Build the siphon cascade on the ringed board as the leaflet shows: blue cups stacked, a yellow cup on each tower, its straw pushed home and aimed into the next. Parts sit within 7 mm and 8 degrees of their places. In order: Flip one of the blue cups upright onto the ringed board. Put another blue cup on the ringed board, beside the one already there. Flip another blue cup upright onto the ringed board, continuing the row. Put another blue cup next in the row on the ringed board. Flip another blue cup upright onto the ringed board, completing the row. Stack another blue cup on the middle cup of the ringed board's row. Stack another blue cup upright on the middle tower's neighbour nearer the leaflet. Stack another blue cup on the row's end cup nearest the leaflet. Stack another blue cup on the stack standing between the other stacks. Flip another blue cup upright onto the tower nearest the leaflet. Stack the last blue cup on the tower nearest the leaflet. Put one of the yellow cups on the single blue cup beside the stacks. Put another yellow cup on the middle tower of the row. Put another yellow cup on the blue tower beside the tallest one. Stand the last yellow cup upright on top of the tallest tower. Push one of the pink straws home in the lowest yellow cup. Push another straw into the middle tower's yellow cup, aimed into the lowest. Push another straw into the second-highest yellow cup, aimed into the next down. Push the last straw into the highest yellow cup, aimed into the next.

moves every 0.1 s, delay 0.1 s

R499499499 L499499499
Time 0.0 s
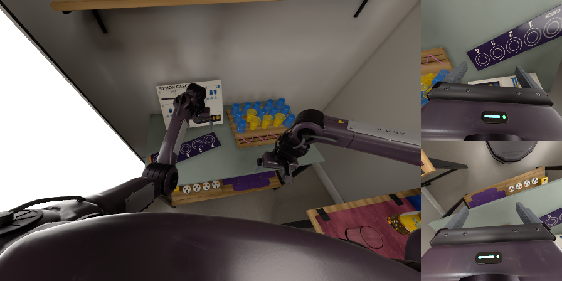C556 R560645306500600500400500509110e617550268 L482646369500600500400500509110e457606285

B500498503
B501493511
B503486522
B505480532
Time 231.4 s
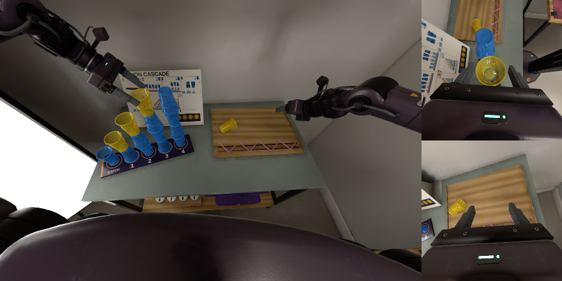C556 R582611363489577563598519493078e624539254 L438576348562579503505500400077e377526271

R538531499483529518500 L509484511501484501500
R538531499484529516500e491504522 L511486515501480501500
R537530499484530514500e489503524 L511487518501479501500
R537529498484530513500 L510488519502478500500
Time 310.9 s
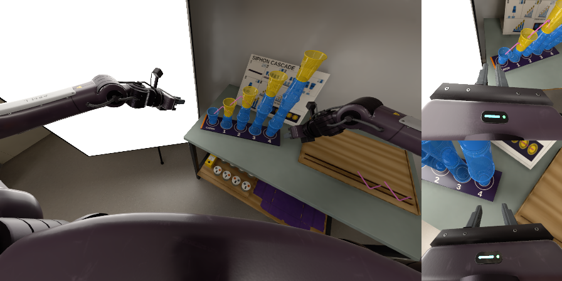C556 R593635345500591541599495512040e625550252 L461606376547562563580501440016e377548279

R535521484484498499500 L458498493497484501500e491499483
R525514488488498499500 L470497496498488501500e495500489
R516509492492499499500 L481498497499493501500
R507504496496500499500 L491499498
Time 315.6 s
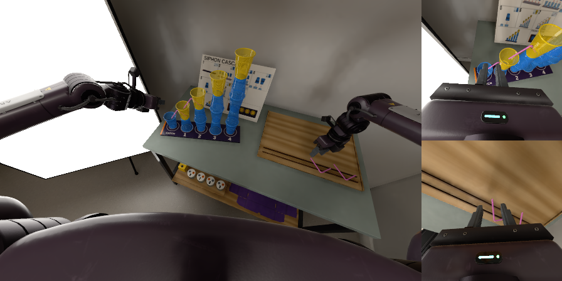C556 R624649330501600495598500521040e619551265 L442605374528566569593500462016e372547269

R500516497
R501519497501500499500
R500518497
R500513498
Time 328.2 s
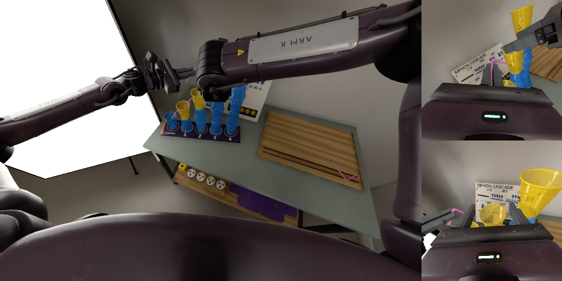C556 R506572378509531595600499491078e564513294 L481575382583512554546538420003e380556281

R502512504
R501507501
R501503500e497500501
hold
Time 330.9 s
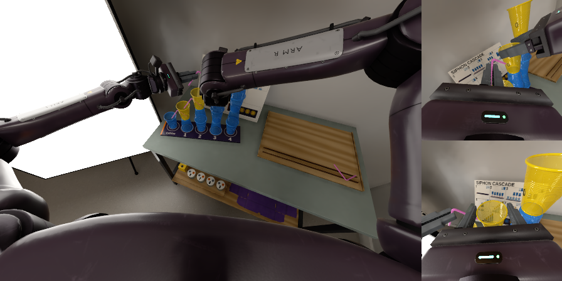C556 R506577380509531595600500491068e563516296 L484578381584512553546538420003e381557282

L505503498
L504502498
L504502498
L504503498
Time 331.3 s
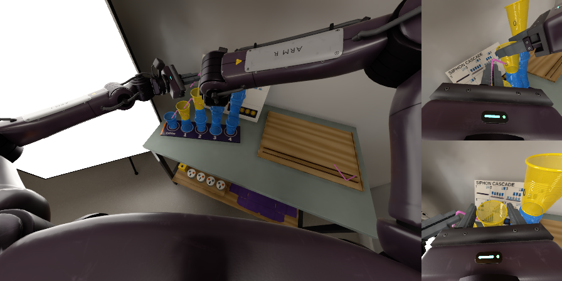C556 R506577380509531595600500491068e563516296 L485580381584512553545538419003e381558283

L504503499
L504502499
L503501498
L503501498
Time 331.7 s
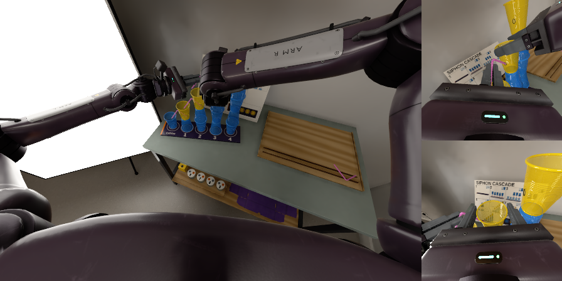C556 R506577380509531595600500491068e563516296 L487581381584512553545538419003e382559284

hold
hold
hold
L503501498
L505503498500499500500
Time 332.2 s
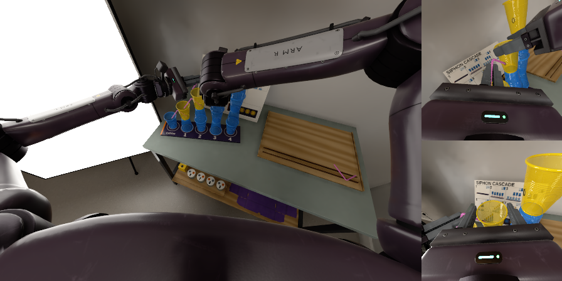C556 R506577380509531595600500491068e563516296 L487582381584512553545538419003e382559284

L506505498
L507506497
L508507497500499500500
L509508498
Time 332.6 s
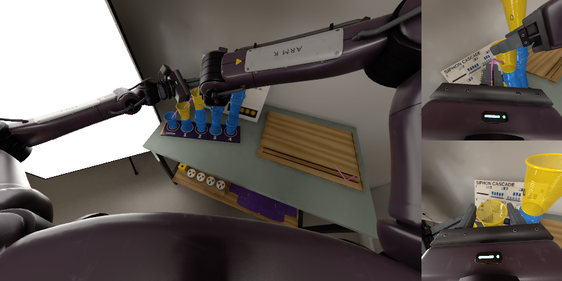C556 R506577380509531595600500491068e563516296 L490584380584512553546538420003e383560285

L509507498
L508506498
L506505498
L506504498
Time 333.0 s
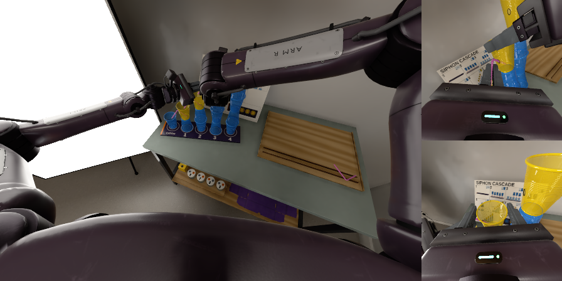C556 R506577380509531595600500491068e563516296 L493588380583512554547538420003e385562286

L505503498
L504502498
L503501498
L502501499
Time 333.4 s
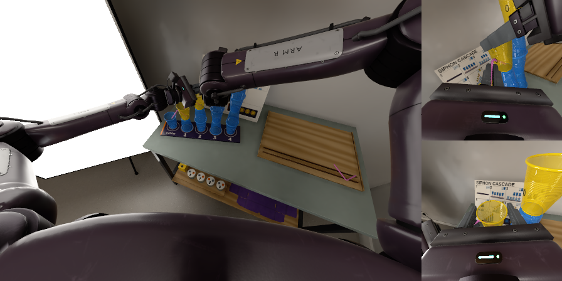C556 R506577380508531595600500491068e563516296 L495589380583512554546538420003e386563287

hold
L501500498
hold
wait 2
L502499499500500500513
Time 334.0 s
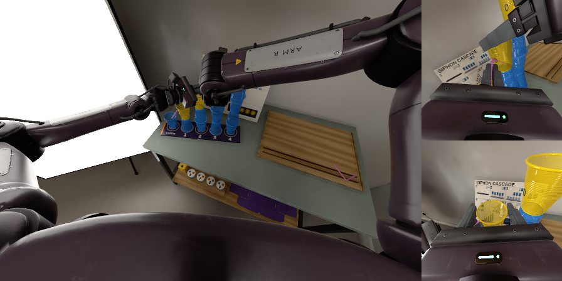C556 R506577380508531595600500491069e563516296 L495590380583512554547538420003e386563287

hold
L501499499
hold
hold
hold
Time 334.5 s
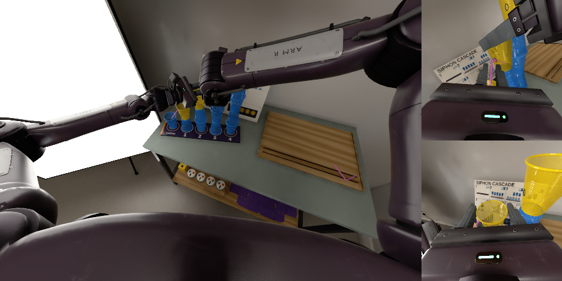C556 R506577380509531595600500491069e563516296 L495590380583512554547538420016e386563288

R501500499500500500509
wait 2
R501499498
L500499498
R501496497 L498499497
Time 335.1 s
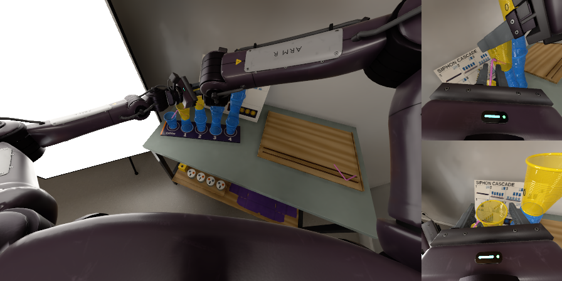C556 R506577380509531595600500491078e563516296 L495590380583511554547538420016e386563288

R501493495 L496498495e498496499
R500489493 L494498493
R500487493 L492498493
R501487493 L492498493
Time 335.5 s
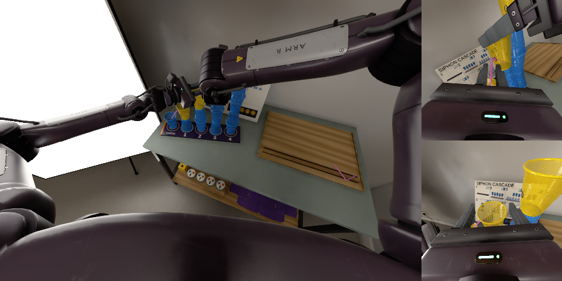C556 R505574379508531595600500491078e563515295 L493589378583511554547538420016e384562286

R501488493 L492498493
R501490494 L494498495
R500493496 L497498496
hold
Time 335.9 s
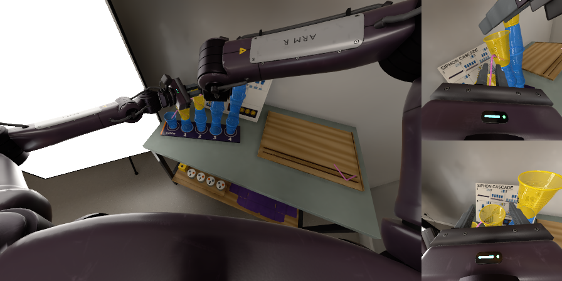C556 R505569377509531595600500491078e564513294 L489589376583511554547538420016e382561283

R501499498
hold
hold
R501497497 L500499498
R501496495 L499499498
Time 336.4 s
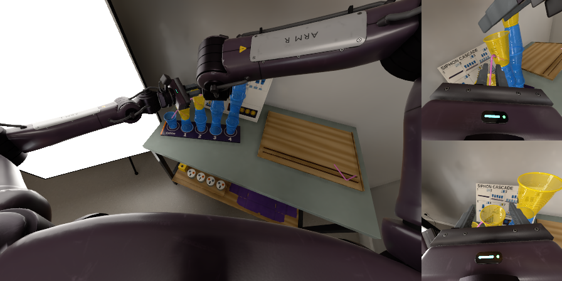C556 R505569376509531595600500491078e564512293 L489589376583511554547538420016e381561282

R500501492499501502500 L498499497
R499511490498502506500 L497499496
R499529488497503510500 L495499496
R499545486496505513500e496523512 L494499496499500501500
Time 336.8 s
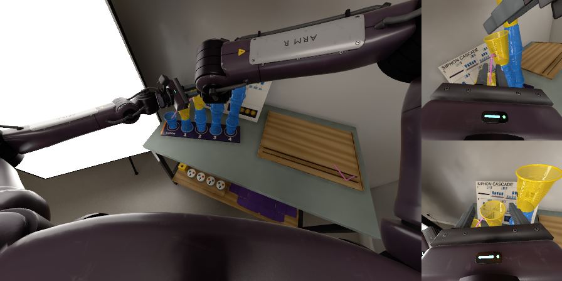C556 R505572373508534594599506489078e564513294 L487589375583511554547538420016e381561282

R499553485494506515500e494527513 L494499496497498501500
R501554485494507516500e498530512 L492500497495496501500
R511553484494508518500e509530509 L491501497493496502500
R521549483493509519500 L491501497493495502500
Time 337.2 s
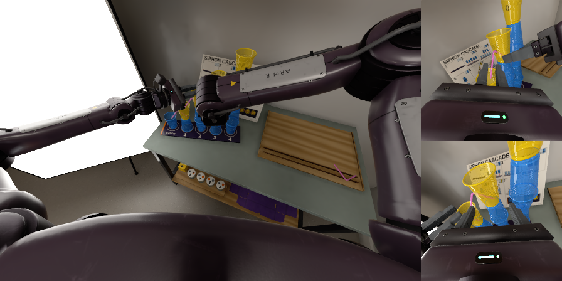C556 R505595367508544590594527478078e563524299 L484589374581516556549534420016e379559279

R532541483492511520500 L491501498493494502500
R541536483491512520500 L491502498492494502500
R546528484492512520500 L489502498492495502500
R549522484492513519500e552507478 L488503498493495502500
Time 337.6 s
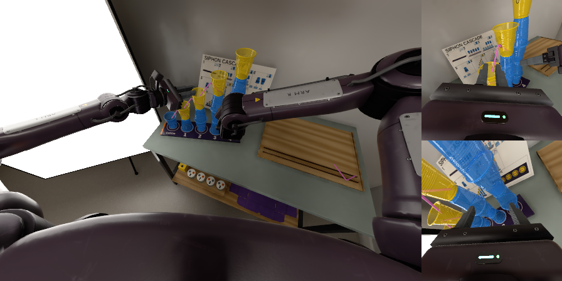C556 R520613361508557582576550459078e577535299 L479590373575525561555526421016e377557276

R551518485492513517500e550504473 L488503499493494502500
R551514486492513516500e549505468 L488504499493494502500
R552512486492513516500e548506462 L487504499494494502500
R553510487493513515500e544506458 L487504498494494501500
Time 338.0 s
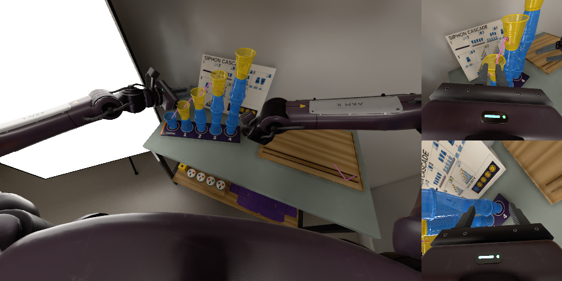C556 R542621355507568573551561439078e600538287 L473592373569534564561519423016e375555273

R554508487493514514500e538507456 L487504498494494501500
R554507487493514514500e533508455 L486504499494494502500
R554507487492515513500e526508457 L486505499494494502500
R554508486492516513500e520507461 L486505499494494501500
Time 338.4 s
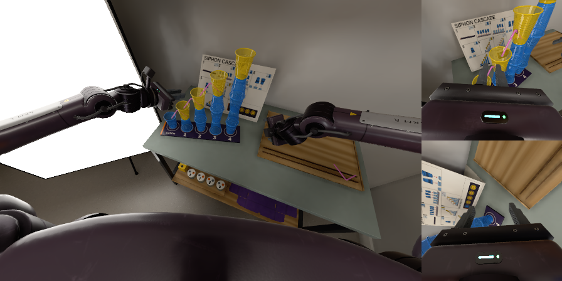C556 R565625349506577564522561424078e618541267 L466594373562541567568514428016e373554271

R554508486492517513500 L485505499494494501500
R554508486492517513500 L485505499495494501500
R553508485491518512500 L486505499495494501500
R554508484491520512500 L486505499494494501500
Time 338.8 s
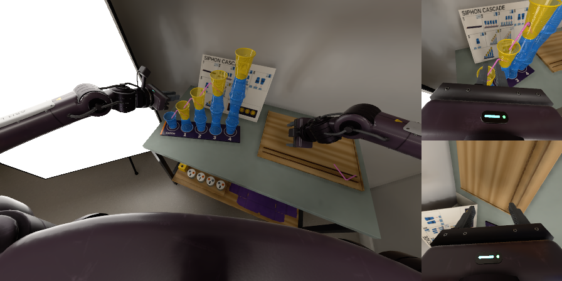C556 R589629343505585552490552415078e625544249 L460597373555548568574508434016e372553269

R553509484491522512500 L485505500495493502500
R552510483490523511463 L485505499495493502500
R551510481489524511500 L485505499495494501500
R550511480489526511500e498498504 L485505499495493501500
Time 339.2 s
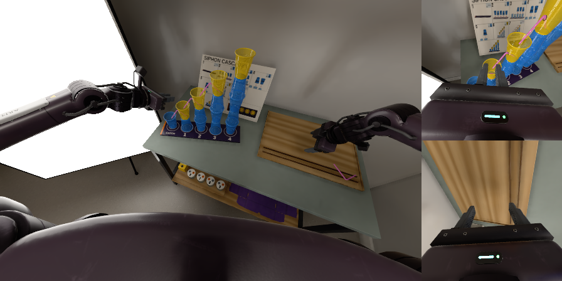C556 R613633336504593538453535419078e627547241 L454599373547555569581505441016e372553268

R548512479488528509500e498496511 L485505499495493501500
R547512479487530508500 L485505499496493501500
R545513478487531507500 L485505499496493501500
R543513478487531505500 L486505499495493501500
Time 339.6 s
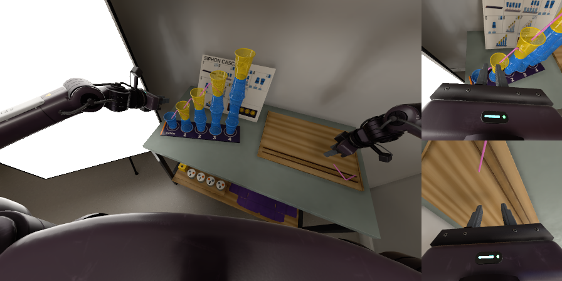C556 R634639327502598518418512444041e627546243 L447602373539560570586502450016e371552267

R538513480488528503500 L487504500495493501500
R531514483490523502500 L489504500496494501500
R518514489494513501500 L491503500498495501500
R506513495498504500500 L494502499499497501500
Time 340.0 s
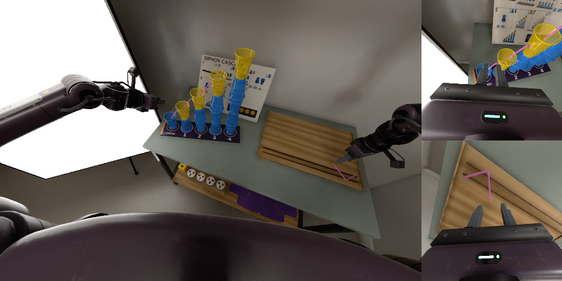C556 R650646319500600501402500478041e624548253 L442604374531565569591500458016e371552267

R500508499 L497501498499499500500
R499502499
hold
hold
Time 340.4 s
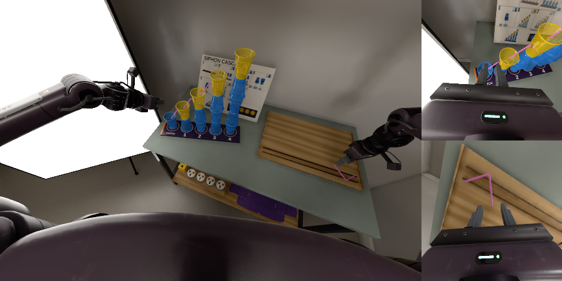C556 R650649319500600500402500480041e623550256 L441605374530566569592500460016e371552268

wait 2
R498498499 L498499499
R498498500
L498500499
L499500499
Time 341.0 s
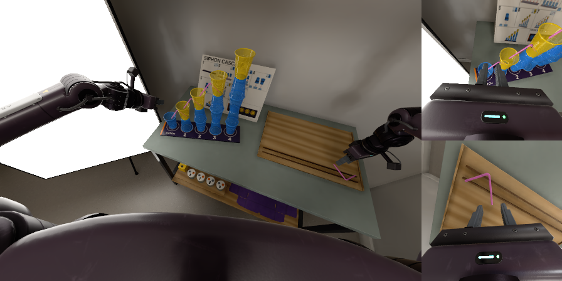C556 R650649319500600501402500479041e623549255 L441605374530566569592500460016e371552268

hold
hold
R498504499500500500474
R498510500
R498516501499500500500
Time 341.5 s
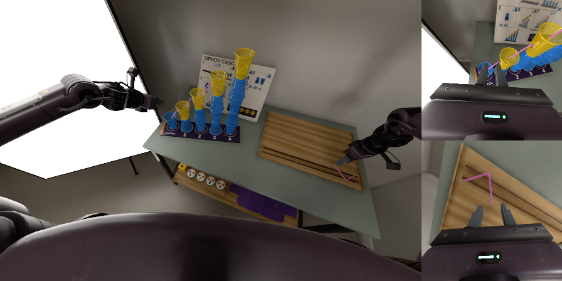C556 R650650319500600501402500479041e623550256 L441605374530566569592500460016e371552268

R498520502e493507517
R499518501e494506513
R499512500
R500507499
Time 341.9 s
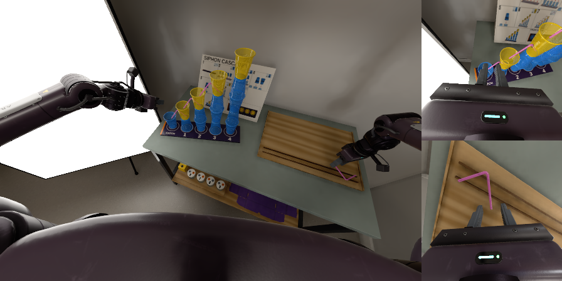C556 R649658320500600499402500479041e621552260 L441605374530566569592500460016e371552267

R499504498
R499501499
hold
hold
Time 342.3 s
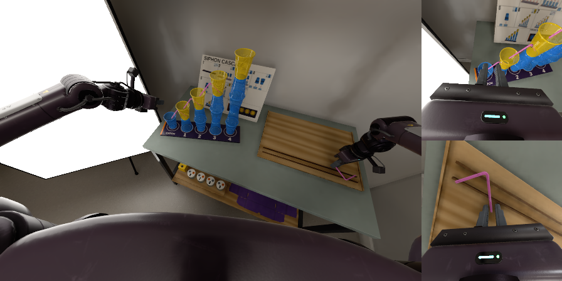C556 R650661320500600500402500479015e621554261 L441605374530566569592500460016e371552267

R499499499500500500485
hold
hold
hold
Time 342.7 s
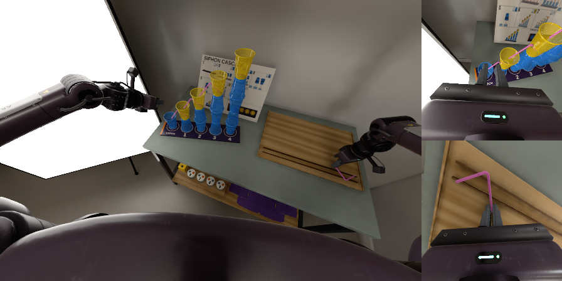C556 R649661320500600499402500479004e621554261 L441605374530566569592500460016e371552267

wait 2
R500496499 L504501497499499497506
R500492499 L511502494498497492500
R499485499 L521504491496496486500
R496479500502499501500 L529506488493495480500
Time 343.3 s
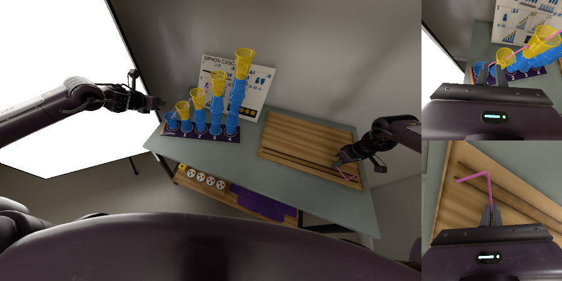C556 R650658320500600500402500479004e621553261 L444606372534565568592492463016e371552267

R483478507509495508500 L536508486491494476500
R468480514516490515500 L540509485489493474500
R461483517521488517500 L542509485488493474500e506507512
R457484518523488517500 L541509485487494474500
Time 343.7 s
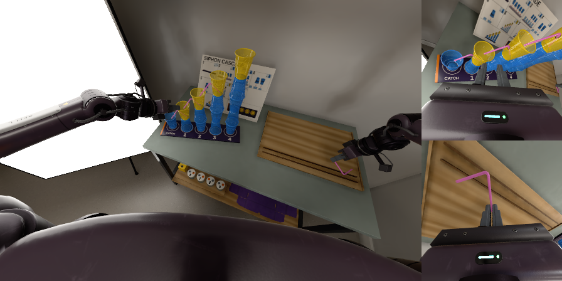C556 R640650325485598516406490469004e625550252 L461610367550559563585454476022e372555269

R454484516523488516500 L541508485485495475500
R451483514522489515500 L540509485484495476500
R450482512522491514500 L540509485483495476500
R449481511523492513500 L540509484482496476500
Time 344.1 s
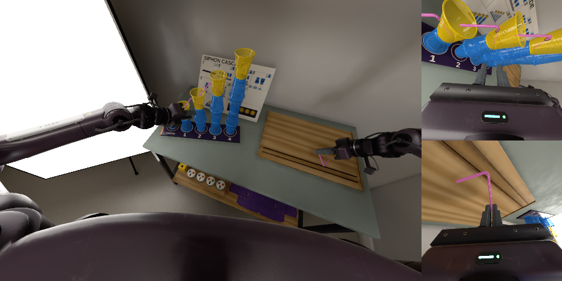C556 R620643332459581541416484449004e627551238 L479614360566551555563422498022e375559275

R449481509522492512500 L540508485482497477500
R449481507521493511500 L540508485481497478500
R450482507521494510500 L540508485479498478500e517519516
R450482506521495510500 L539508485479499479500e519519516
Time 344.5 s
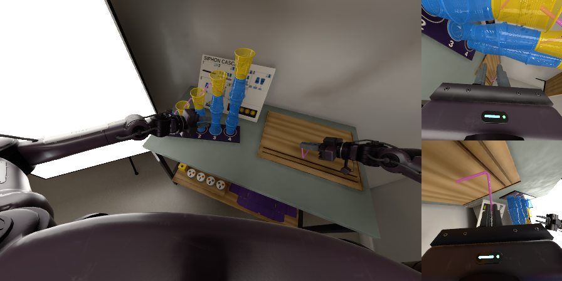C555 R599635337442557558425489435004e628552230 L498618354580540545532409526022e381568281

R451482505521496509500 L539507485478500480500
R452481504521497509500 L540507485477501481500
R453481503521498509500e499508521 L540507486476502481500
R453481502522498509500 L539507487475502482500
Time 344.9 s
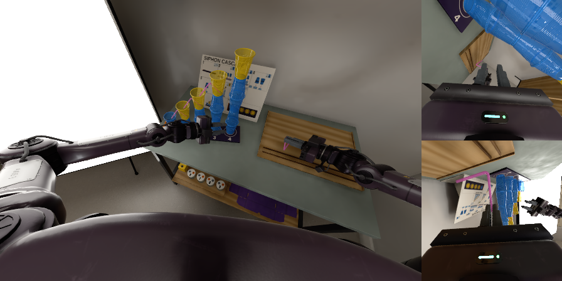C555 R578627339432528568429501429004e628554232 L516621348590528532505418557022e389577287

R453479502523499508500 L538507488475503483500
R454480499522499508500 L538505489475504484500
R459479497522500509500 L535504490476505486500
R466481495520501508500 L530503492478505488500
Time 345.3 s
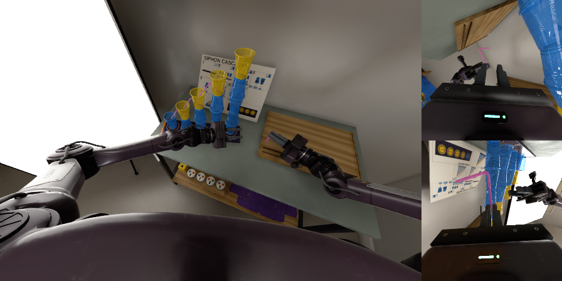C556 R558618340429496571430516431004e626561243 L533624343597514519491447584022e402589290

R475486494515501506500 L521502495484504492500
R483491495510501504500 L513501496491503495500
R491495497505500502500 L505500498496502498500
hold
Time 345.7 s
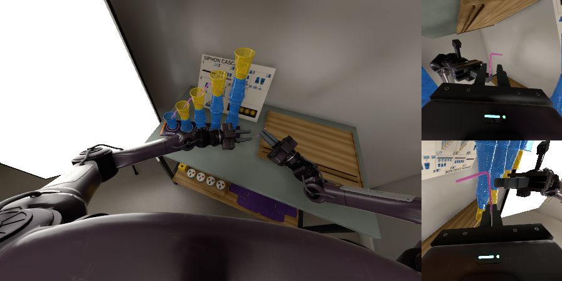C556 R548613338432477569427523436004e622569251 L542625341599506511492467594022e412595291

hold
L499499499
L500499499
L503499499
L506500499
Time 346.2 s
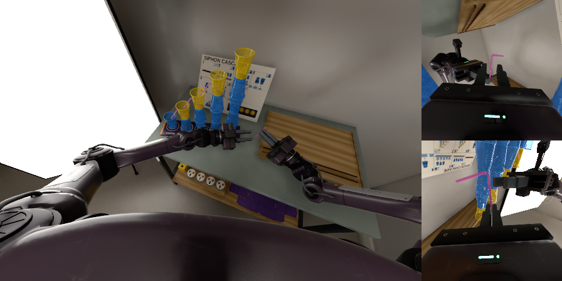C556 R548613338432476569427523436004e622570251 L542625341599506511492467594022e413595292

L511501499499500499500
L515501500
L514501500
L510500500
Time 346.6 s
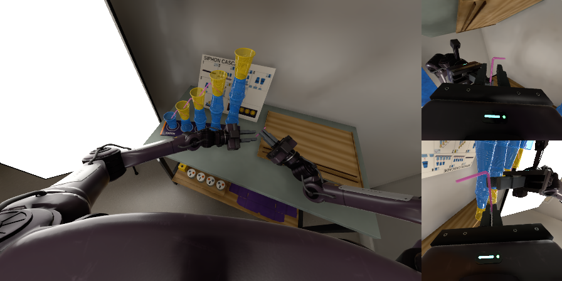C556 R548613338432476569427523436004e622570251 L548626342599506510492468594022e417597292

L506499500
L503499500
hold
hold
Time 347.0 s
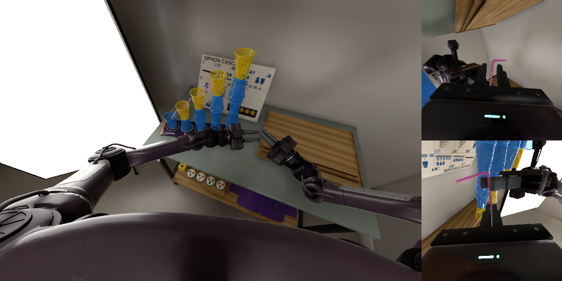C556 R548613338432476569427523436004e622570251 L551626342599506510492468594022e420597293

L499499499500500500478
hold
hold
hold
hold
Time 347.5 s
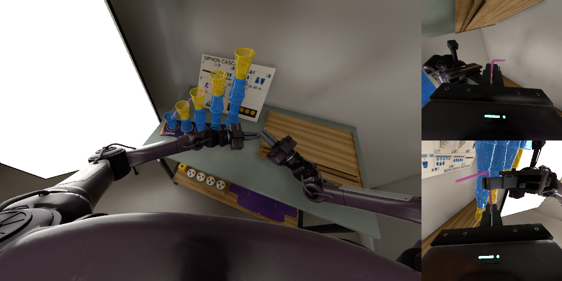C556 R548613338431476569427523435004e622570251 L551626342599506511492468594004e421597293

hold
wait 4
L498499498e500496503
Le500496503
hold
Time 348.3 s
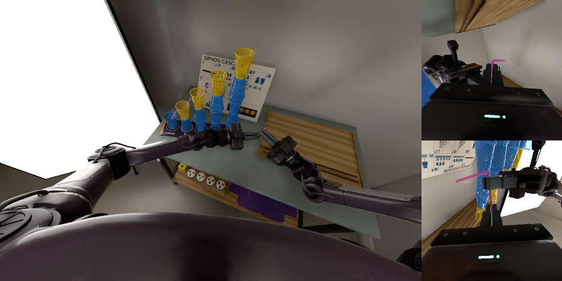C556 R548613338431476569427523435004e622570251 L551626342599506511492468594003e420597294

hold
R500499500501501499517
hold
hold
hold
